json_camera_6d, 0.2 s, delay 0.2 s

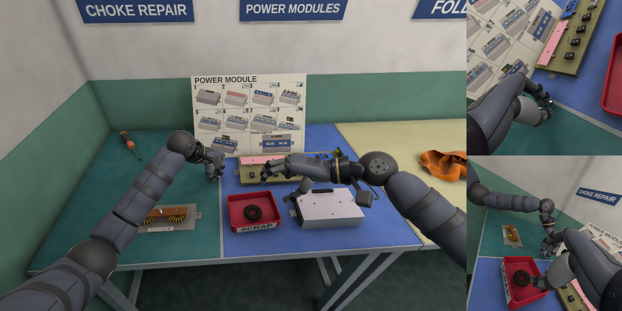R 108 83 557, -54 60 59, -76 -65 -3, 61, tips 16 9 124, 24 85 126, 7 84 126, -10 40 66, -21 39 59. L -59 68 743, 0 76 65, -57 54 -62, 7, tips 15 -32 125, 23 -53 125, 6 -55 125, -10 -40 60, -21 -40 54. Base. Camera 1386, 0 -76 -66
{"right": {"position": [0.108, 0.083, 0.557], "rotation": [-0.361, 0.462, -0.810, -0.757, -0.652, -0.035], "gripper": 0.061, "thumb": [0.016, 0.009, 0.124], "index": [0.024, 0.085, 0.126], "middle": [0.007, 0.084, 0.126], "ring": [-0.010, 0.040, 0.066], "little": [-0.021, 0.039, 0.059]}, "left": {"position": [-0.059, 0.068, 0.743], "rotation": [0.825, 0.368, -0.429, -0.565, 0.540, -0.623], "gripper": 0.007, "thumb": [0.015, -0.032, 0.125], "index": [0.023, -0.053, 0.125], "middle": [0.006, -0.055, 0.125], "ring": [-0.010, -0.040, 0.060], "little": [-0.021, -0.040, 0.054]}, "base": [0.000, 0.000, 0.000]}

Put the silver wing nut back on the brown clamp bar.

{"right": {"position": [0.108, 0.083, 0.557], "rotation": [-0.362, 0.463, -0.809, -0.757, -0.652, -0.035], "gripper": 0.060, "thumb": [0.016, 0.009, 0.124], "index": [0.024, 0.085, 0.126], "middle": [0.007, 0.085, 0.126], "ring": [-0.010, 0.040, 0.066], "little": [-0.021, 0.039, 0.059]}, "left": {"position": [-0.081, 0.050, 0.699], "rotation": [0.836, 0.358, -0.415, -0.548, 0.548, -0.632], "gripper": 0.000, "thumb": [0.016, -0.045, 0.122], "index": [0.023, -0.048, 0.123], "middle": [0.006, -0.049, 0.123], "ring": [-0.010, -0.041, 0.057], "little": [-0.021, -0.041, 0.052]}, "base": [0.000, 0.000, 0.000]}
